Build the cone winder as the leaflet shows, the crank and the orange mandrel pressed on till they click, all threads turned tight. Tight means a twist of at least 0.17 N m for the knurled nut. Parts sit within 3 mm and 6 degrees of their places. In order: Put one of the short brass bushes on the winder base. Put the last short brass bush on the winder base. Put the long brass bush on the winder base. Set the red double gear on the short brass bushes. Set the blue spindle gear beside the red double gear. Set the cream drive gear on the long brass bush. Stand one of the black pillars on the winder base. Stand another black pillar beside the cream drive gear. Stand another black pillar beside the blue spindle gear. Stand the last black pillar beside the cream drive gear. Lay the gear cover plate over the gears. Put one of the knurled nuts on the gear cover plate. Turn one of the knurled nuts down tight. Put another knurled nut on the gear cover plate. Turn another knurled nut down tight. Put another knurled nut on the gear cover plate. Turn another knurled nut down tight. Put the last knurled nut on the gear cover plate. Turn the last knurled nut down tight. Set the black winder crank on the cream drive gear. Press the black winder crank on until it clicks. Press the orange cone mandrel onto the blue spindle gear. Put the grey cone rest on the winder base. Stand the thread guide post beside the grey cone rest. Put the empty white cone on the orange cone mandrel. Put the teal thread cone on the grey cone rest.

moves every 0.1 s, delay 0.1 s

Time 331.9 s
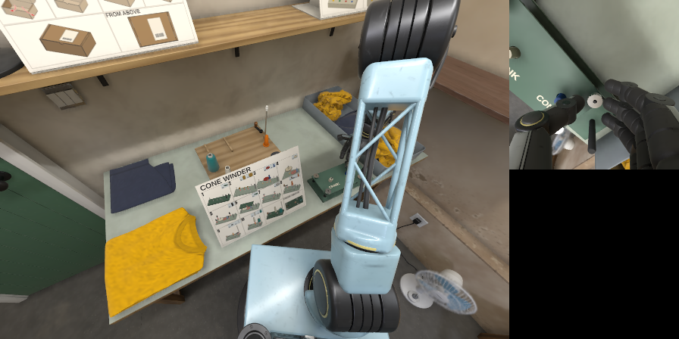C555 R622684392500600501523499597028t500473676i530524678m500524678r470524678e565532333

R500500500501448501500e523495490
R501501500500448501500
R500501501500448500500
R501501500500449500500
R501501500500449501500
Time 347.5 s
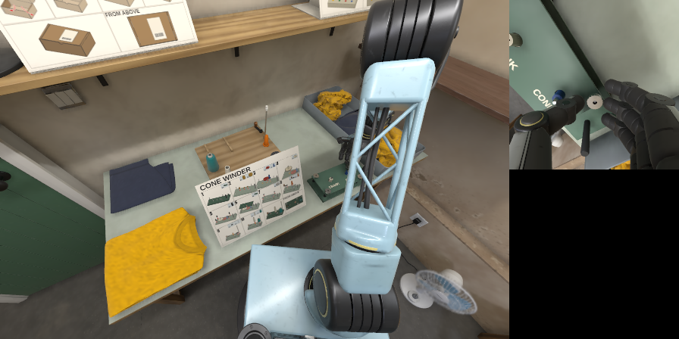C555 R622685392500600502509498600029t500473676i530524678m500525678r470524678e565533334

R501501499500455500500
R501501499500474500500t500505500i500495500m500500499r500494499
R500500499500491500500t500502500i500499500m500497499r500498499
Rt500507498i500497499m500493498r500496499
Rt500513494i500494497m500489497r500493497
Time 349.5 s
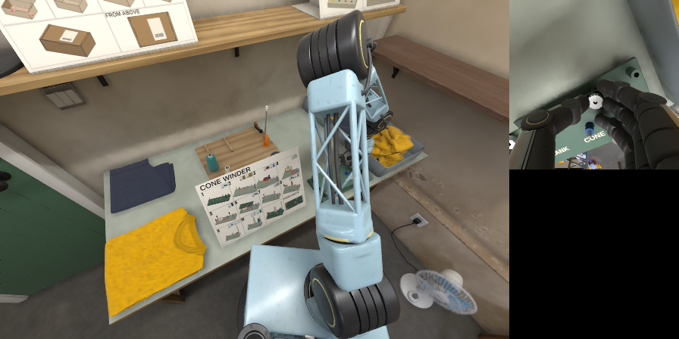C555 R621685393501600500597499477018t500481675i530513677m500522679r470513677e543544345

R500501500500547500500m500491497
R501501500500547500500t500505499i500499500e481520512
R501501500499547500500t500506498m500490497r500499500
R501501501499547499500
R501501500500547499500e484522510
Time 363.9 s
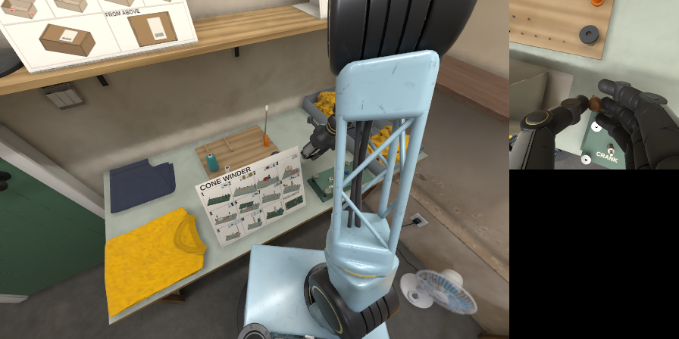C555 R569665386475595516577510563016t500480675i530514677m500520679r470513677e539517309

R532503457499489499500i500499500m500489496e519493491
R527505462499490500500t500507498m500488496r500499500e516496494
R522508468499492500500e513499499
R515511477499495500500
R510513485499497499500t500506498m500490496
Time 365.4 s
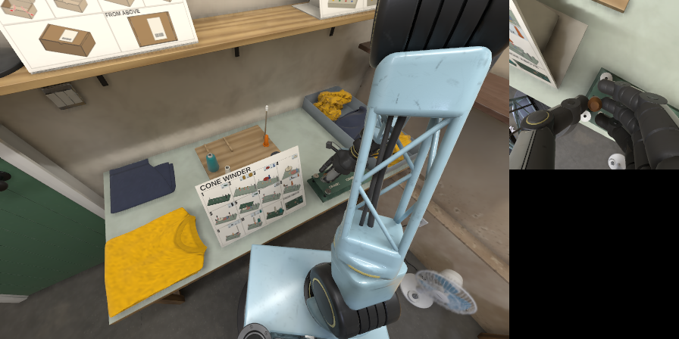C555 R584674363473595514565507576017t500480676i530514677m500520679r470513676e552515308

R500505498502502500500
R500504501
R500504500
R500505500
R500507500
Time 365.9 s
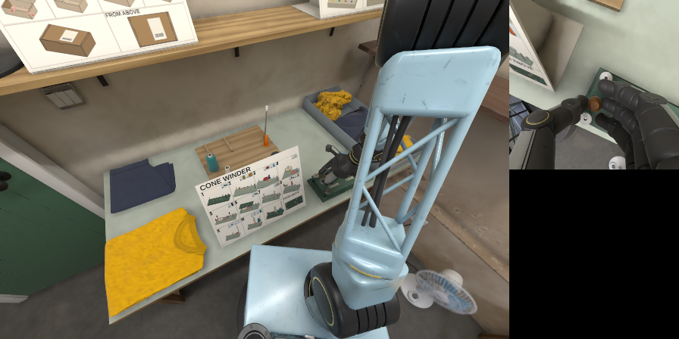C555 R584676362474595517567505574017t500480676i530514677m500520679r470513676e553515307

R500506500
R500504499
hold
hold
hold
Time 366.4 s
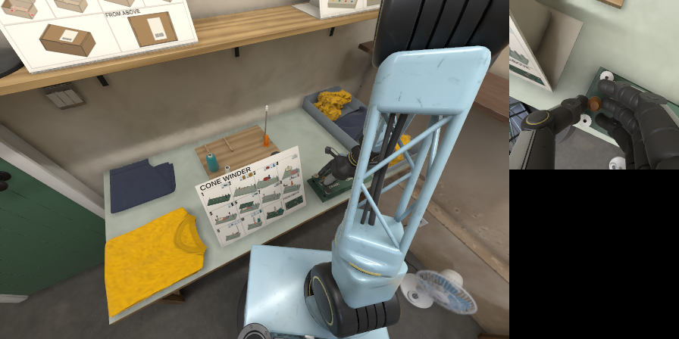C555 R584679362474595517567505574017t500480676i530514677m500520679r470513676e554516310

Rt500503499m500495498
Rt500500499m500499500
Rt500499500i500501500m500501500r500501500
Rt500499500
Rt500499500i500502500m500501500r500502500
Rt500498500i500502500m500501500r500502500
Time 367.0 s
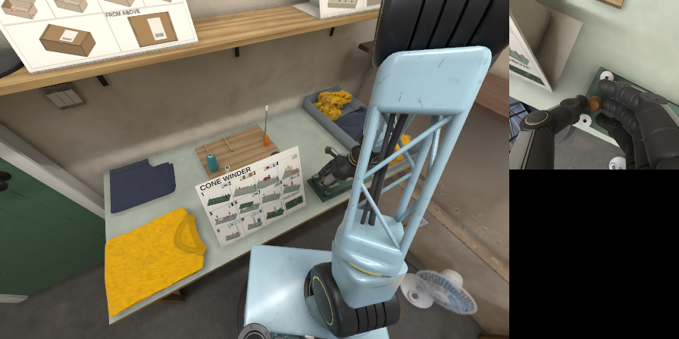C555 R584678362474595518567505574020t500479676i530514677m500522679r470514676e554516310

Rt500495500i500506500m500505499r500506500
Rt500494500i500508501r500509501
Ri500508501m500503499r500508501
Rt500498500i500505501r500506501
Ri500503501m500499500r500503501
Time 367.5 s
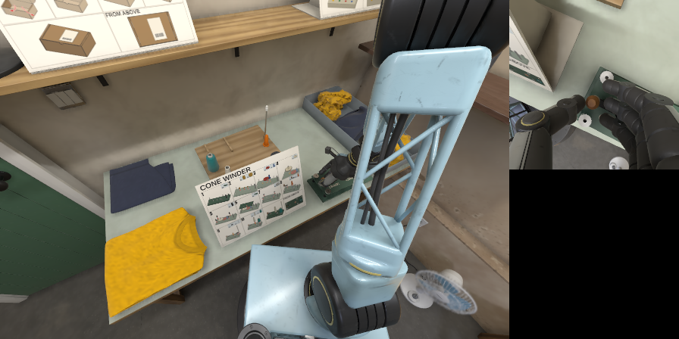C555 R584678362474595518567505574029t500473676i530522677m500526678r470522677e554516310

hold
R500496500t500504500i500497500m500497500r500497500
R500488500t500505500i500495500m500495500r500495500
R500480500t500505500m500495500
R500477500t500505500i500495500m500495500r500496500
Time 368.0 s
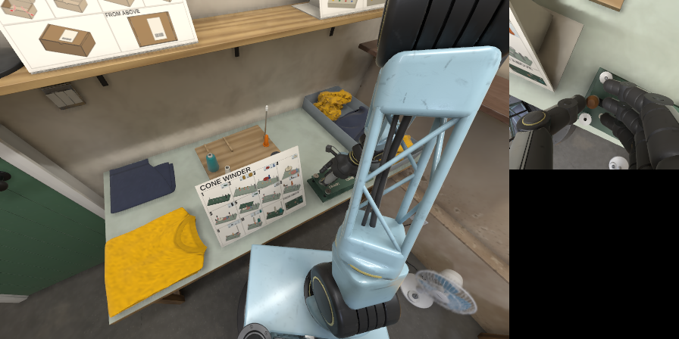C555 R584675362474595518567505574023t500476676i530521678m500522678r470521678e554515307

R502476501t500505500i500495500m500495500r500496500
R504475503t500505500i500495500m500495500r500496500e496492479
R509482505498500497500t500505500i500495500m500495500r500496500
R513495509495500493500t500505500i500495500m500495500r500495500
R516509511493500489500t500505500i500495500m500495500
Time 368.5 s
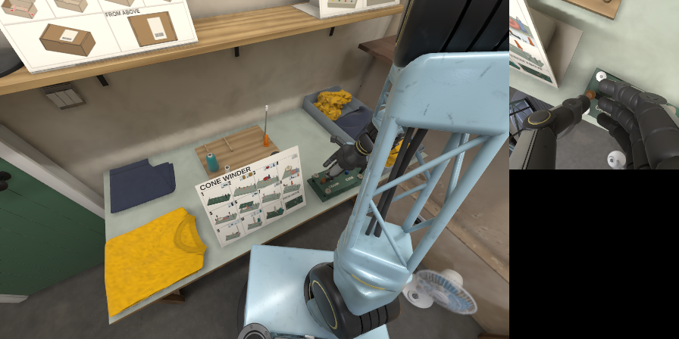C555 R587664364477596516567504574009t500483676i530514678m500515678r470516678e552510297

R516517511492500488500t500505500i500495500m500495500r500495500
R513518508493500489500t500505500i500495500m500495500r500495500
R511518507494500490500t500505500i500496500m500495500r500495500
R509515505495500491500t500501500i500499500m500499500r500499500
R506512503496500493500t500509496i500496498m500495498r500496498
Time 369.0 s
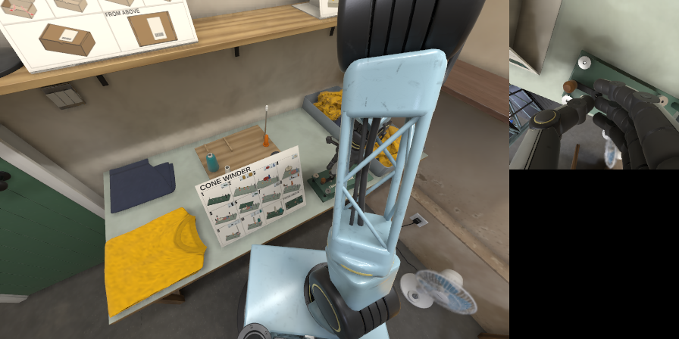C555 R594672368495600504568501573000t500489676i530508678m500510679r470509678e543517310

R504508503497500496500t500505498i500498499m500497498r500499499
R503507502t500504499m500497499r500499500
R502508501499500499500t500502499
R501508500500500499500
R500507500
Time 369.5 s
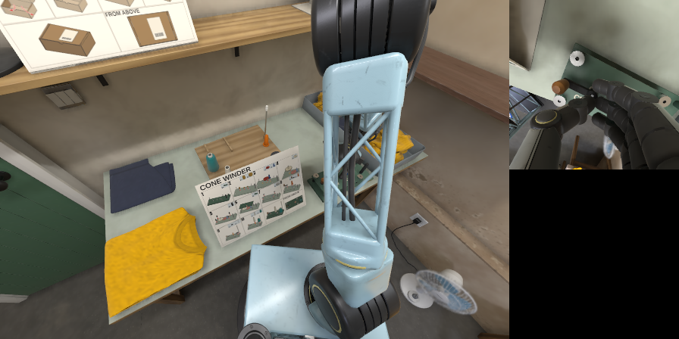C555 R596677369500600500568500573000t500490676i530506677m500510679r470508678e538522317

R500507499
R500507499
R499508500t500507497i500498499m500494498r500498499
R500510500t500517492i500492497m500488495r500492496
R500512500t500526486i500486494m500481492r500486494
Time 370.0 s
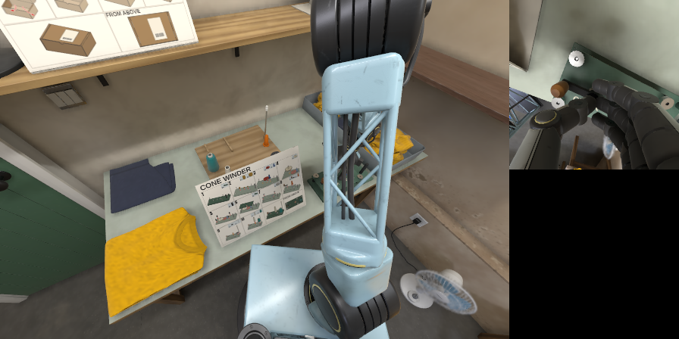C555 R596679369500600500568500573000t500492674i530505677m500511679r470507677e539523319

R500513500t500526485i500488494m500480491r500488494
hold
R500510501i500498499r500498499
R500505501t500519489i500501501m500479493r500501501
R500501501t500516491i500503502m500481494r500503502
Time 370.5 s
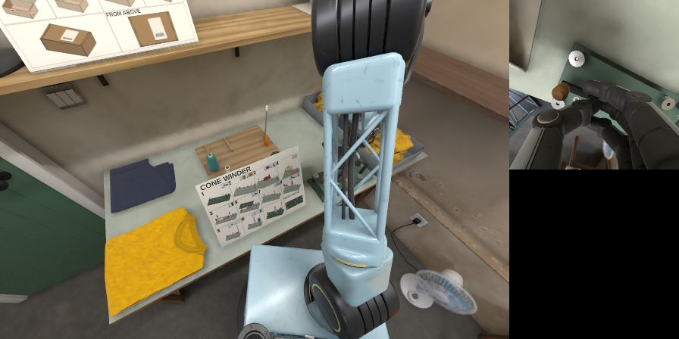C555 R596679369500600500568500573000t500498672i530492671m500513678r470494671e539523319

R500497501
R500492500t500512493i500504502m500483494r500504502
R500486500t500497499i500514504m500494497r500514504e495495492
R500484500t500481503i500521504m500507498r500521504
R500484500t500477503i500527504m500512499r500521503
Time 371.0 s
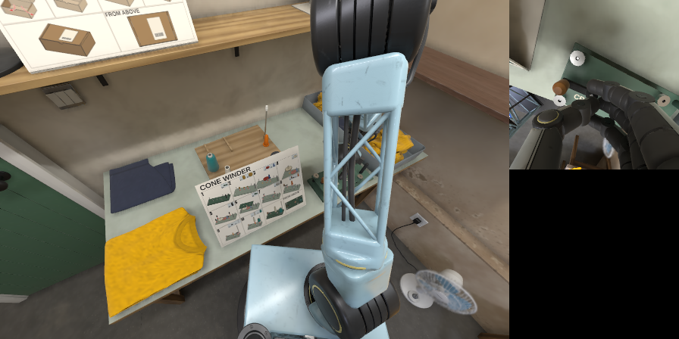C555 R596675369500600500568500573000t500495672i530501675m500513679r470503675e538521317

R501488500t500479503i500520503r500519502
hold
hold
Ri500502500
hold
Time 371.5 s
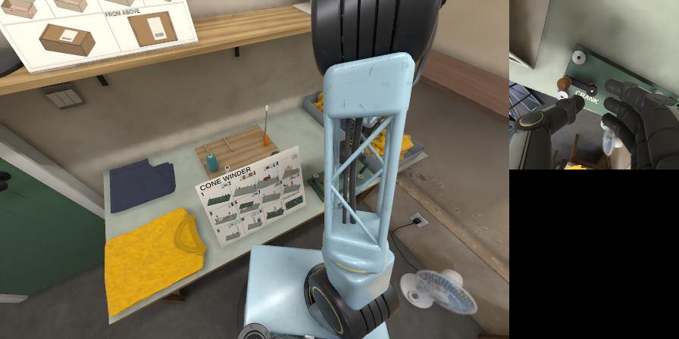C555 R596671369500600500568500573030t500472676i530525678m500526678r470526678e537519313

R498499503500499500500t500498500i500503500m500502500r500502500
R494496509500498500500
R488494516500495499500
R483493521500490499500
R479494523499486499500
R477495523500483499500
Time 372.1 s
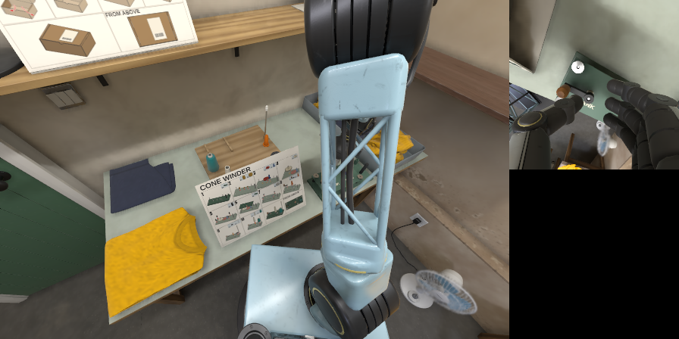C555 R592669374501600500562499579034t500471676i530528678m500527678r470527678e535520313

R475497523500481499500
R474497523500480499500
R475498521500480499500e491503502
R475498521500480499500
R475499520501480499500
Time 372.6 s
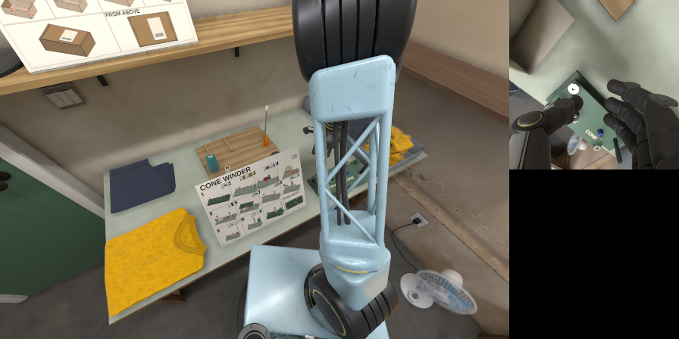C555 R579667386503600500533499595034t500471676i530528678m500528678r470528678e531521314

R475499520501480499500
R476499519501480499500
R476499519501480499500
R475500519501480499500
R476500519501480499500
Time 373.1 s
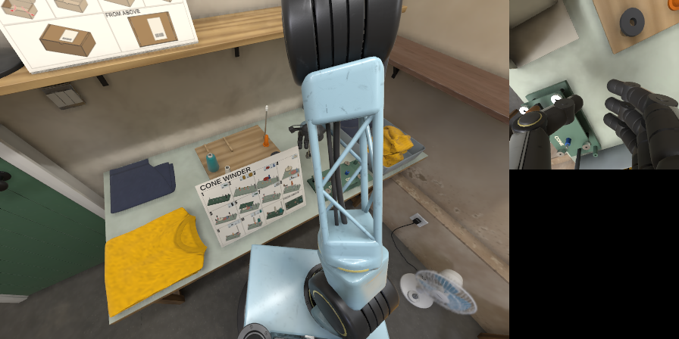C555 R567667397505600502497498600034t500471676i530528678m500528678r470528678e528523315

R476500519501480499500
R476500519501480499500e495505504
R475500518501480500500e495505504
R476499518501480500500e497504505
R477499519501480499500
